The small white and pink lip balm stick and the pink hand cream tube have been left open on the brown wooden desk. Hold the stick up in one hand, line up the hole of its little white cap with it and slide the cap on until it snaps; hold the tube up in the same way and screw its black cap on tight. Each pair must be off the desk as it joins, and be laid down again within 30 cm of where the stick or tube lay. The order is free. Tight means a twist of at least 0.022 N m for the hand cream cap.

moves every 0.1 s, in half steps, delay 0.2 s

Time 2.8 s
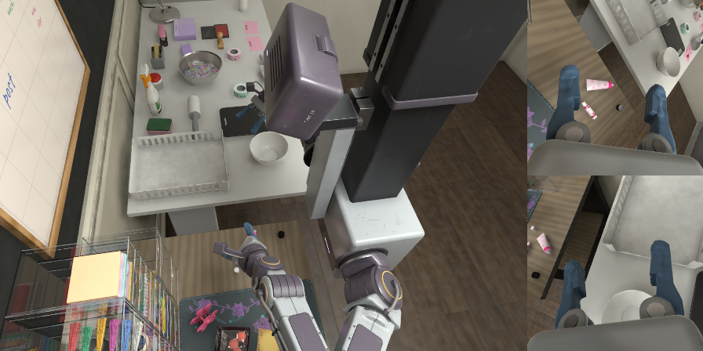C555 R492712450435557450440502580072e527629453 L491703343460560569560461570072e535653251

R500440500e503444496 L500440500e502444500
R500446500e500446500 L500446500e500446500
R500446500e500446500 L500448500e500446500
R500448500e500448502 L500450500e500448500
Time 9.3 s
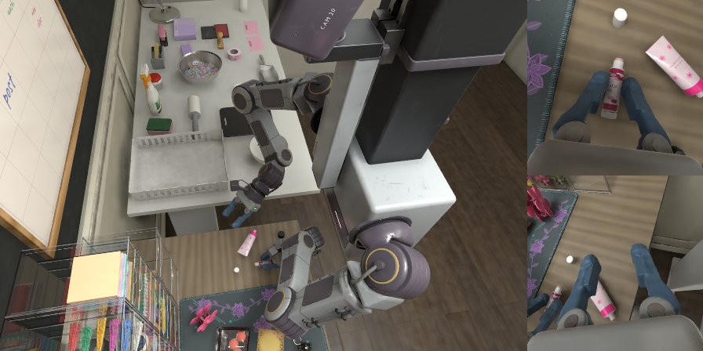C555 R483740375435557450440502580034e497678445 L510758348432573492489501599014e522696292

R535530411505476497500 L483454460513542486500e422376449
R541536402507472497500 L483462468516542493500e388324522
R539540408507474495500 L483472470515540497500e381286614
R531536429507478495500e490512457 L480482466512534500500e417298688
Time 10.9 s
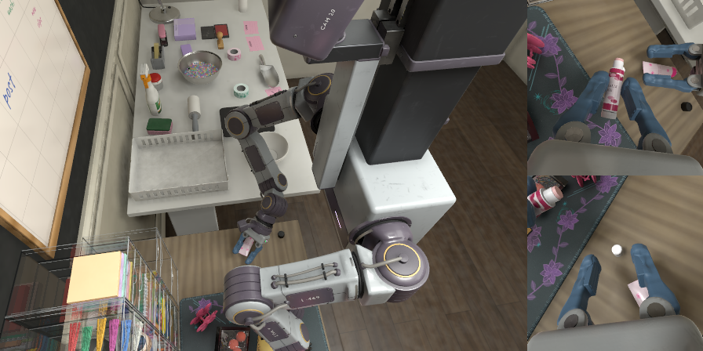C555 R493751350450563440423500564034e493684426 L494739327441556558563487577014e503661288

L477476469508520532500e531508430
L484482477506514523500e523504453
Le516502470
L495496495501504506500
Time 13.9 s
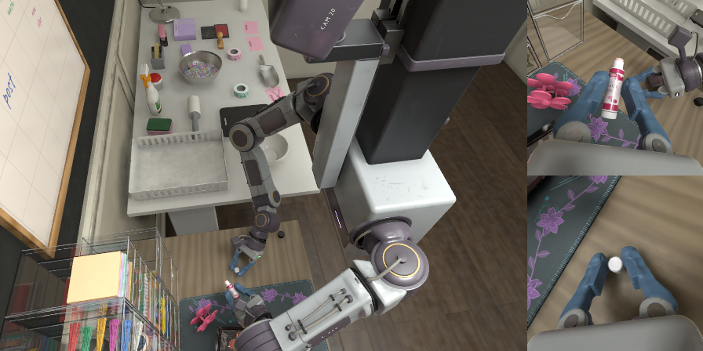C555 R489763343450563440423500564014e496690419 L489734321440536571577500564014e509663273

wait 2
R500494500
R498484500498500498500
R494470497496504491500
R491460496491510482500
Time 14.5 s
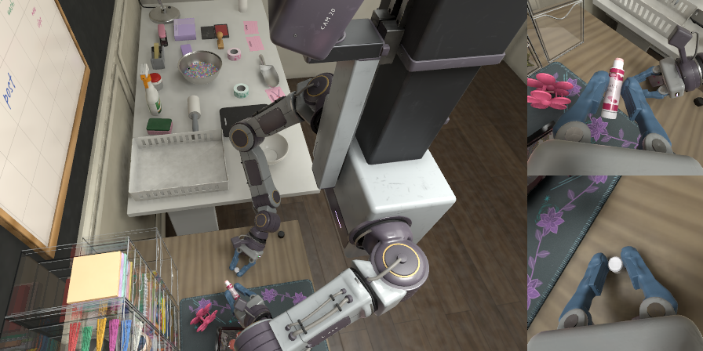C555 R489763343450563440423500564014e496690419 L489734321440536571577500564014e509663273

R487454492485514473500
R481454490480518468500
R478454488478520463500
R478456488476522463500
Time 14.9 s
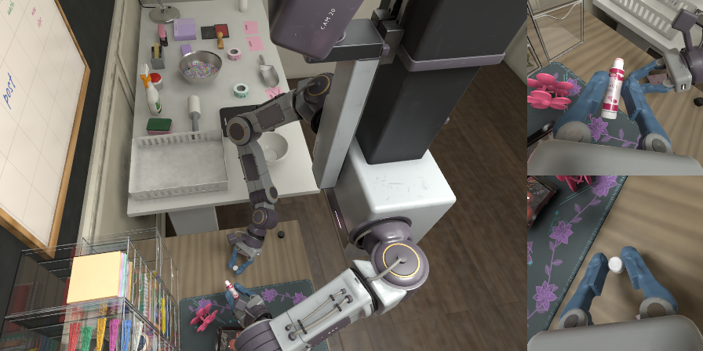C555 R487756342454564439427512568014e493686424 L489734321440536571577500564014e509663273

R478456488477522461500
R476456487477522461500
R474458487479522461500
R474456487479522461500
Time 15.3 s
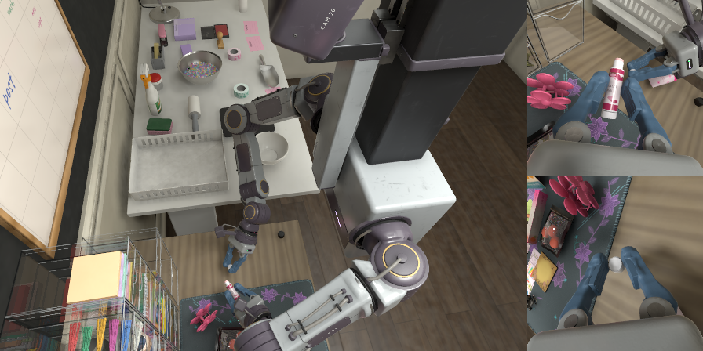C555 R484748340460565436442537573014e492682429 L489734321440536571577500564014e509663273

R474458487479522461500
R474456487476522463500
R474456485476522463500
R476456485476522463500
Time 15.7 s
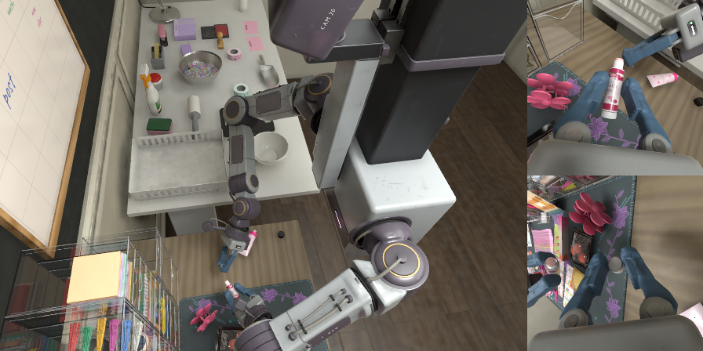C555 R479741338466565432463557573014e491679432 L489734321440536571577500564014e509663273

R479460484479520461500
R485466481479520461500
R498474475479522461500
R512484470478522463500
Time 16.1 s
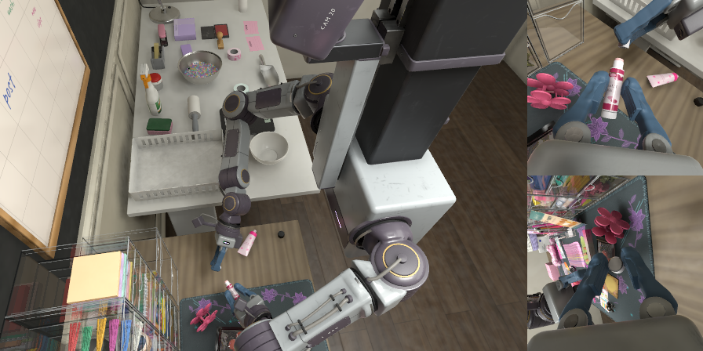C555 R475734335471562427486572568014e491678433 L489734321440536571577500564014e509663273

R520492471481518470500
R519496475486514477500
R513498484490508486500
hold
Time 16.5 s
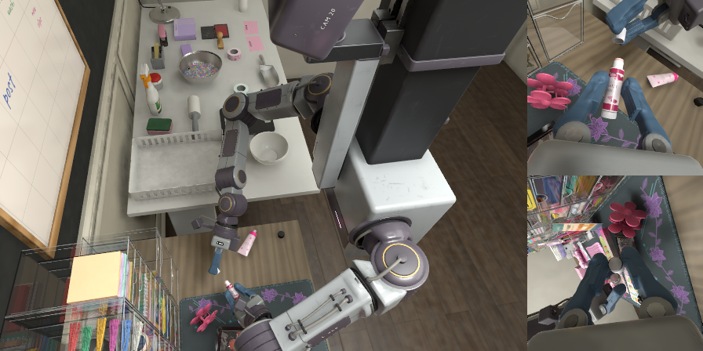C555 R477731330475559423509580559014e492680431 L489734321440536571577500564014e509663273

hold
hold
hold
R502500498
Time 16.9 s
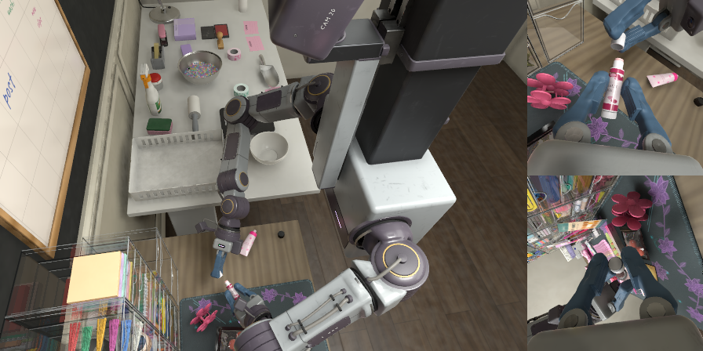C555 R478731329476558422515582556014e492681430 L489734321440536571577500564014e509663273

R509500498
R513500494
R516500491
R514502490
R512504490
R510506490
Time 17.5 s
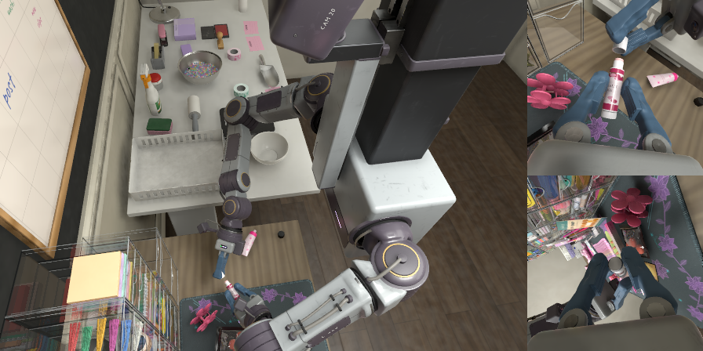C555 R480731328476558422514582556014e492682429 L489734321440536571577500564014e509663273

R510506490
hold
R505502495
hold
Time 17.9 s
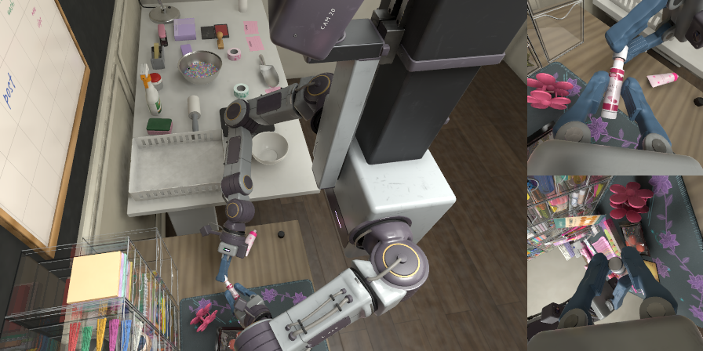C555 R482732326476558422514582556014e492683428 L489734321440536571577500564014e509663273

hold
hold
hold
R500500498 L500500502e506498489
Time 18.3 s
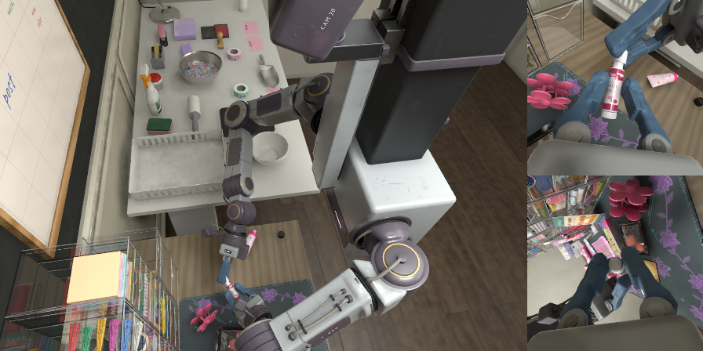C555 R482732326476558422514582556014e492683428 L489734321440536571577500564014e509663273

R503502496 L497498504e506496487
R505504493 L495498505e507494485
R508506489 L495496507e506494487
R510506490 L492494509e506496489
R513506486 L492492511e503494492
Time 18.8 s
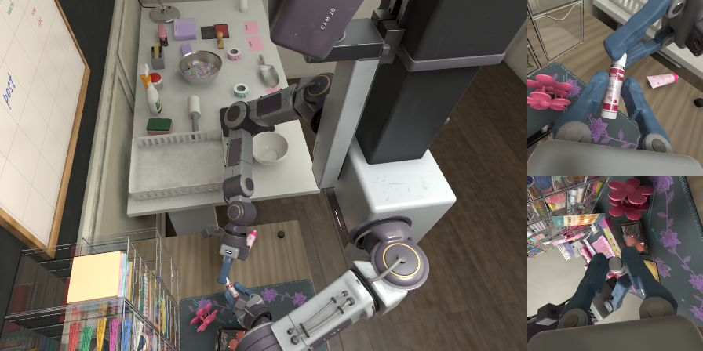C555 R483733325475558422514582556014e493684427 L488734321440537571577500564014e510662270

R515508484 L490492512e503494492
R515508484 L489490516e503494492
hold
hold
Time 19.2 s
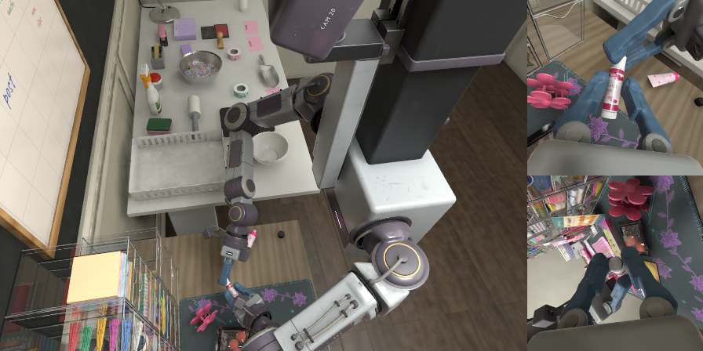C555 R483733325474558423515582556014e493684426 L488734321440538570576500565014e511661268

L487492516
hold
R515506484
hold
R515506486 L489492514
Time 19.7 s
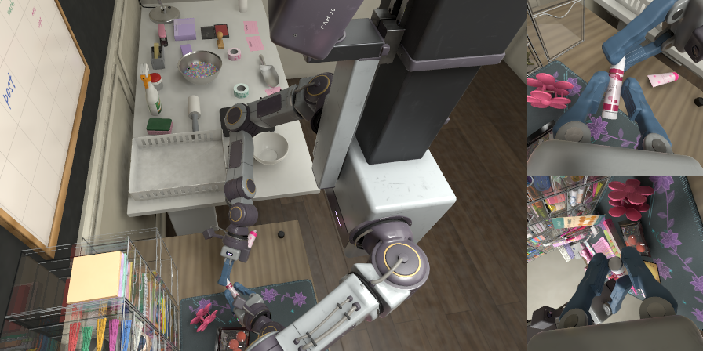C555 R483733324474558423515582556014e493684426 L488734321440538570576500565014e512660267

R512504490 L490492512e502504498
R509504494 L492494511e508506491
R505502497 L495496505e510506488
R502500498 L498498502e513508486
R500498502 L500500500e513506484
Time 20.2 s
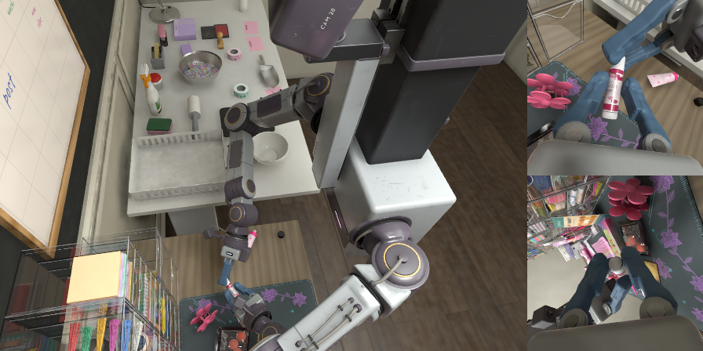C555 R483733324474558422515582556014e493684426 L488734321440538571576500564014e513661266

L500502498e513506486
hold
hold
hold
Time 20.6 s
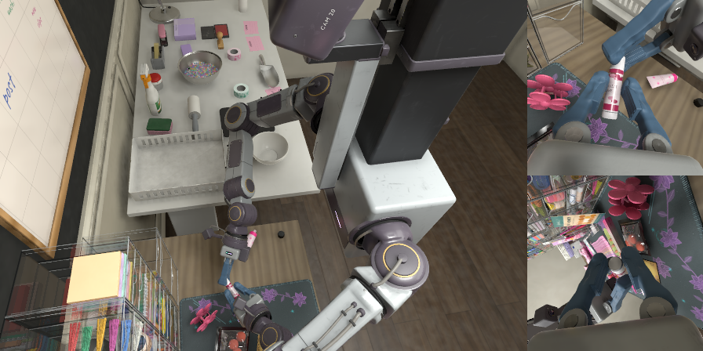C555 R483733325475558422514582556014e493684427 L488733321440536571577500564014e515662263

hold
R500500502500500500516
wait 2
R500498502
hold
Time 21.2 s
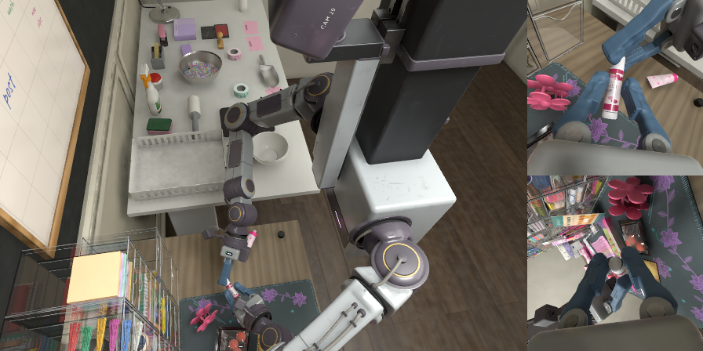C555 R483733325475558422514582556018e493684427 L488734321440536571577500564014e515662263

hold
R498500502
R495498505
R489494518
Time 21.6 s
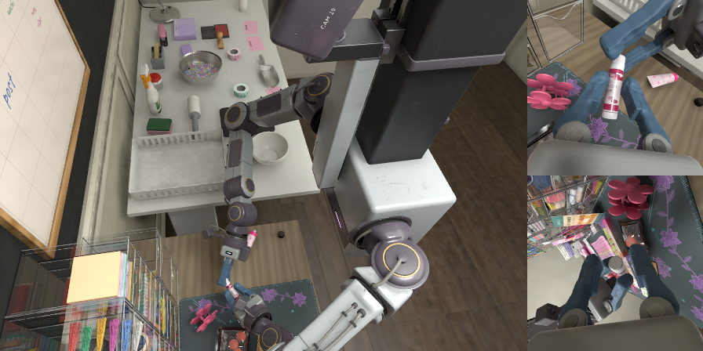C555 R483733325475558422514582556030e493684427 L488734321440536571577500564014e515662263

R479488537
R472490562 L505502507498504500500
R469498590 L509508516496510499500
R471508611e529476595 L519514530492522499500
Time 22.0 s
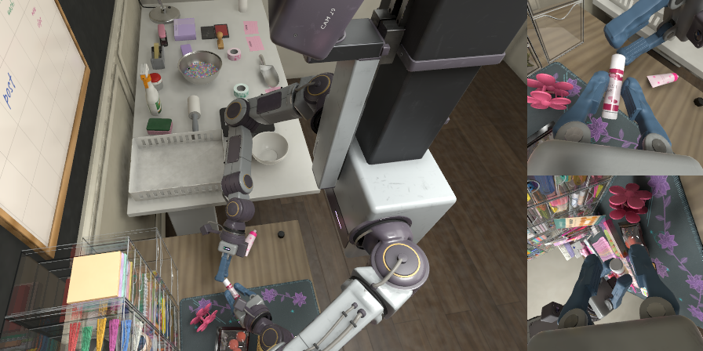C555 R480731330475558422514582556030e493681432 L489734321440537571577500564014e515662263

R475516626 L529522542488532498500
R478520632 L535528551484540497500
R479522636 L540532556482544497500
R479522636 L542532559483546495500
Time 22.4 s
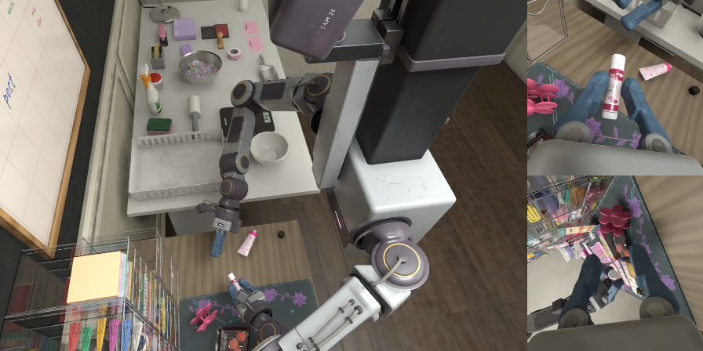C555 R475733350475558422514582556030e498676448 L493737327453541578586503551014e511661268

R479522634 L542532559483546495500
R482520621 L542532557482546497500
R486516597 L542532557482546497500
R490512565 L543534555482548497500
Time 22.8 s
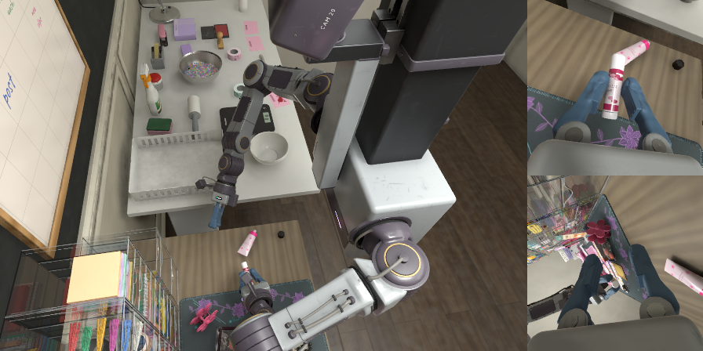C555 R472737373475558422514582556030e507670461 L500743337475550583597505526014e506660277

L539536552482546497500
R498504512502492509500 L538540550482546497500
R500500502507480526500 L534546545480546496500
R500500500515462550500 L533550543480546496500
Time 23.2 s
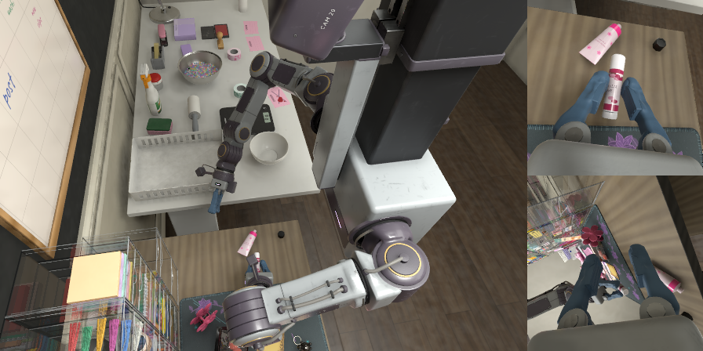C555 R471738381476558422513582556030e510668464 L507749346499559581600505498014e502660289

R500500500525446576500 L530552538482544497500
R498500500530432593500e498498500 L525550531486536497500
R500500500532424602500 L519546520490524498500
R500500500531422605500 L510536512494514499500
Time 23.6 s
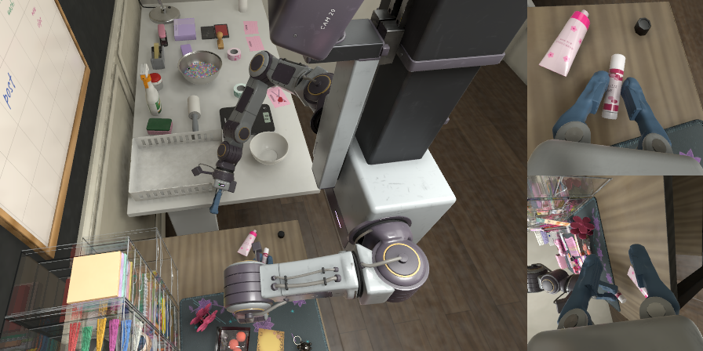C555 R471738381475558422467570563030e509667464 L512758353520566572596501472014e501663301

R500498498531422605500 L505524505
R500500498533422606500 L500512502498502500522
R500500500533422606500 L500506500
R500500500531428597500
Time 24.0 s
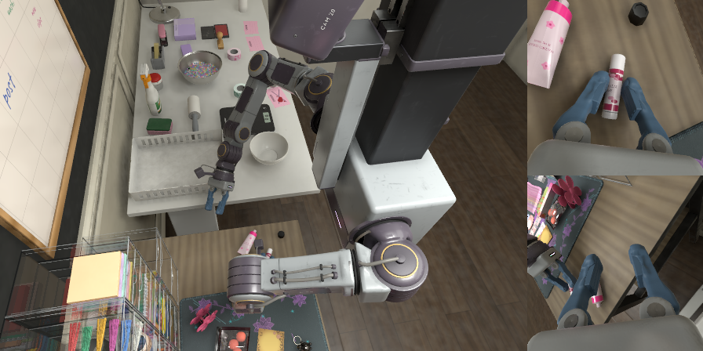C555 R471738381476558422412520542030e508666464 L513763355525568569594500466014e502667304

R500500500524440580500
R500500500516458556500
R500500500509478530500
hold
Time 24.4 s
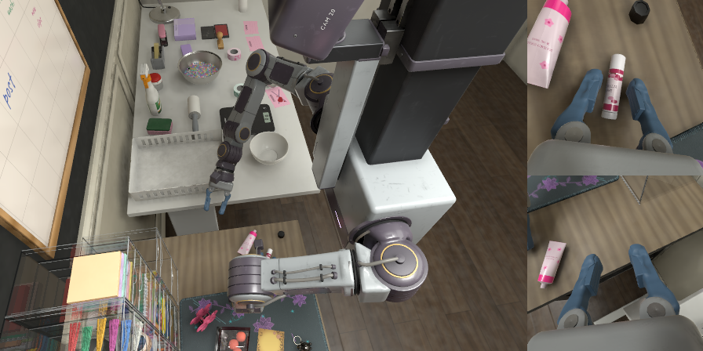C555 R471738381476557422405469506030e507665463 L513763355525568569594500466036e502667304

R500500500502498502500
hold
hold
R500500500505488517510 L499488496
R500500500512472537500 L497476495500500500510
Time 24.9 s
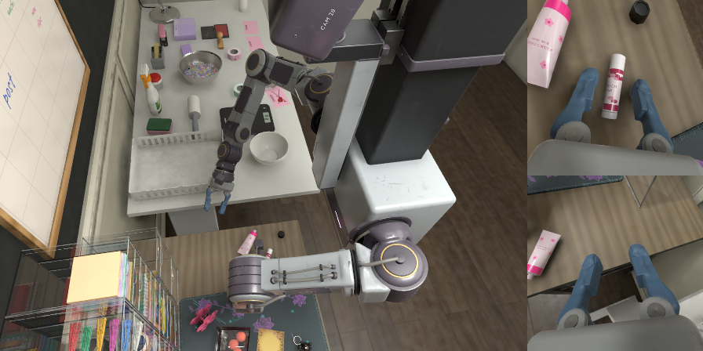C555 R471738381476558422407464502030e506664463 L513763355525568569594500466036e502667304

R500500500519454562500 L486458499502502500500
R500500500524442578500e498498498 L473446511502504500500e488450512
R500500500528434589500 L450448538502508498500e492458519
R500500500530430593500 L434458561504512499500e497482518
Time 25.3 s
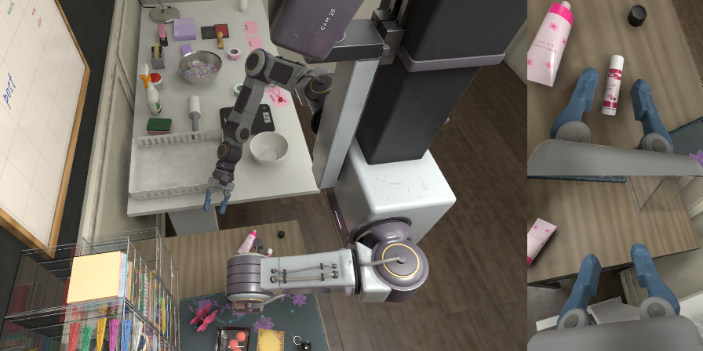C555 R471738381476558422419444483040e506664463 L512758354525568569594500466040e501661305

R500500500529430595500 L428472568504512499500
R500500500529430595500 L438482560504510499500
R500500500529430595500 L461488537502506498500
R500500500529428595500 L480494521
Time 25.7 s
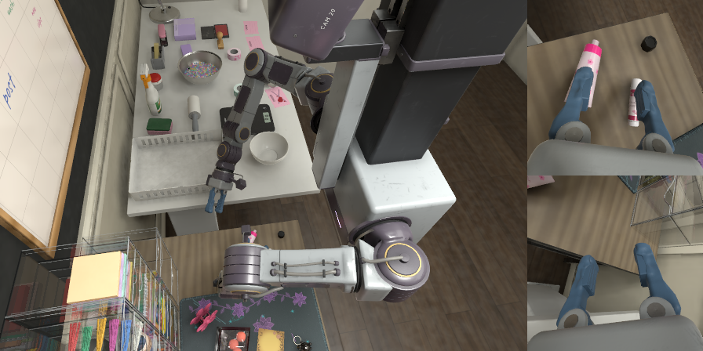C555 R471738381476558422473419448040e505663462 L502751364530567568592500460046e500659308

R500500500529428595500 L493498507
R500500500529430595500
R500500500529430595500
R500498500530432593500
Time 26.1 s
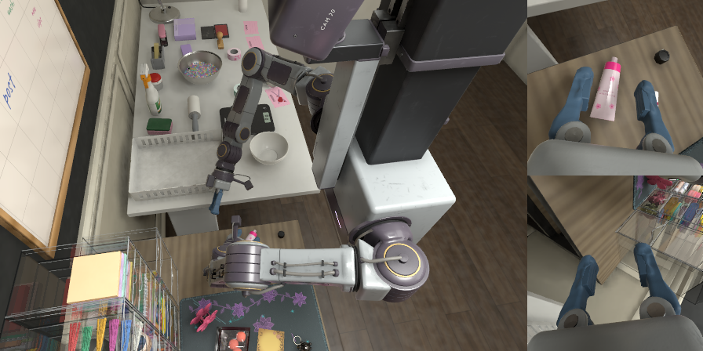C555 R471738381476558422541433438040e503661461 L498750367532566568591500458046e501660309

R500500500526440582500e494492497
R500500500521452565500
R500500500513470541500
hold
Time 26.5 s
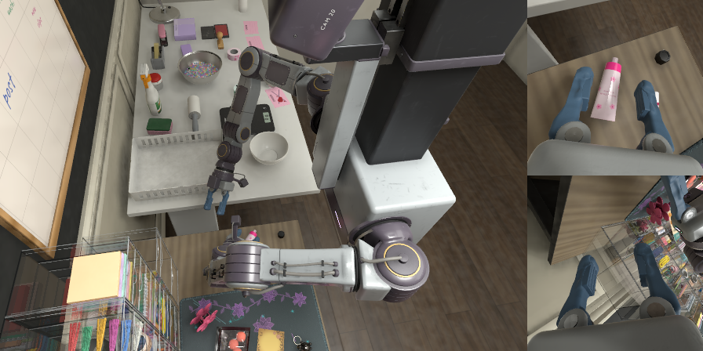C555 R471738381476558422587477456040e502660460 L498750367532566568591500458046e501660309

hold
hold
hold
L503508505500502500500
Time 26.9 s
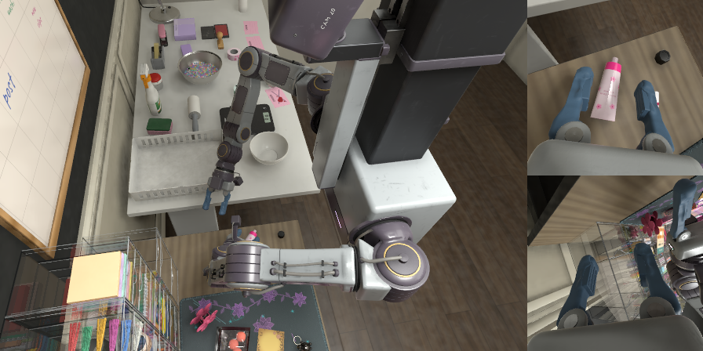C555 R471738381476558422593490464040e501660460 L498750367532566568591500458046e501661309

L506518511
L512534521500502502500
L513546527500502502500
L512550523
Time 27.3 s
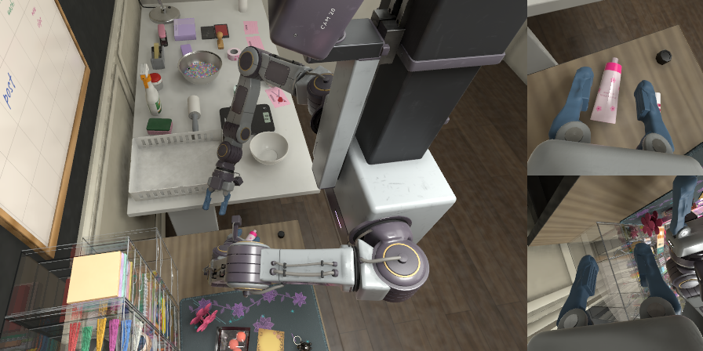C555 R471738381476558422593490463040e501660460 L499753369532566568590500457046e501663310

L509548516
L505538507
L501528504
hold
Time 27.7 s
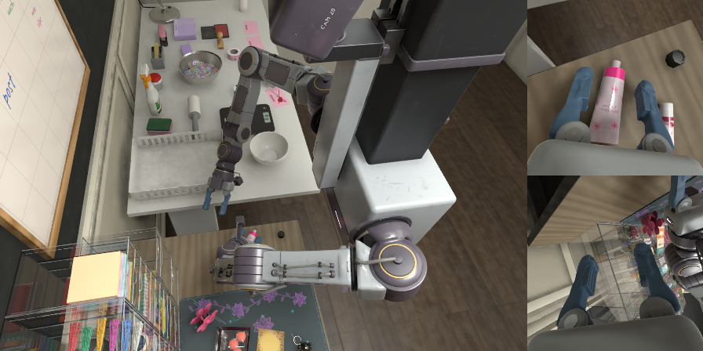C555 R471738381476558422593490463040e501660460 L500761372532566568590500457046e505672312

hold
L500502500
L500500500500500500476
hold
L500500500
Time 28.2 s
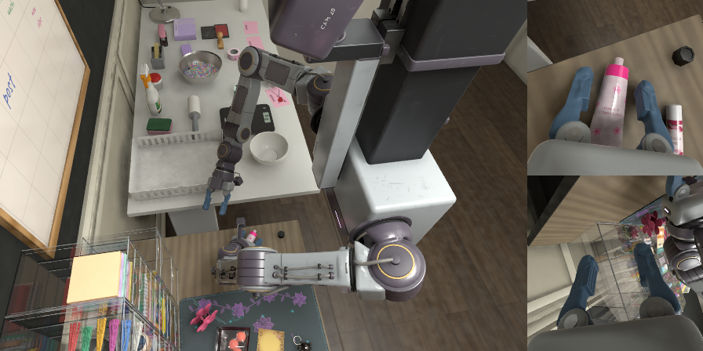C555 R471738381476558422593490463040e501660460 L500763372532566568590500457046e505674312

hold
hold
hold
L500500500500500500494
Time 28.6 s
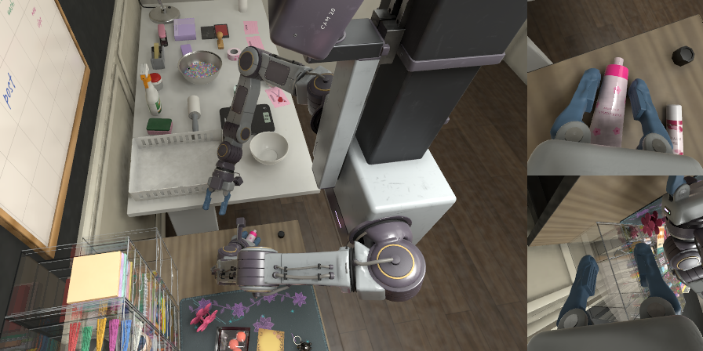C555 R471738381476558422593490463040e501660460 L501763372532566568590500457026e505674312

hold
hold
hold
L500492500500500500508
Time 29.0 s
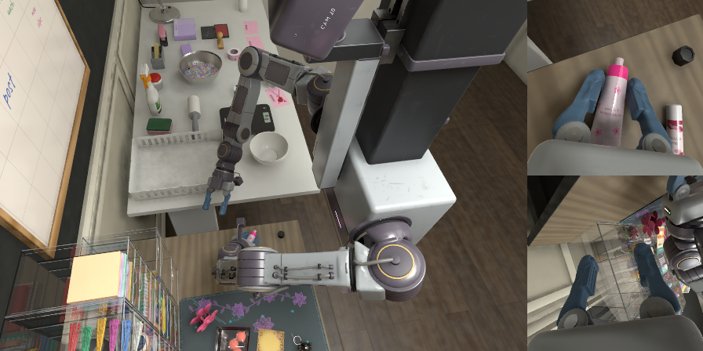C555 R471738381476558422593490463040e501660460 L501763372532566568590500457023e505674312

L498482498500498500500
L494464497504490499500e484466479
L491450494511482498500
L488440490519472497500
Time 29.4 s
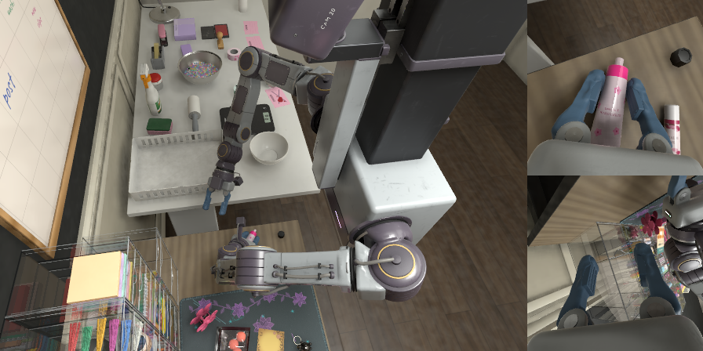C555 R471738381476558422593490463040e501660460 L500760372531566568591501458023e504671312

L482434487523464496500
L477436482525460496500
L472438475525458496500
R509502498504496501500 L469442470527458497500
